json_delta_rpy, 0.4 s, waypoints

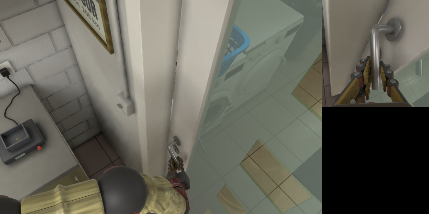R 520 -109 986, 73 39 -57, 66 -62 42, 16. Camera 102 -267 2096, 47 28 -84, 53 -84 2

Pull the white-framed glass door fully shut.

{"arm": {"position": {"x": -35.4, "y": 14.3, "z": -9.6}, "rotation": {"roll": -0.1, "pitch": 0.9, "yaw": 3.1}, "grip": 0.00}}
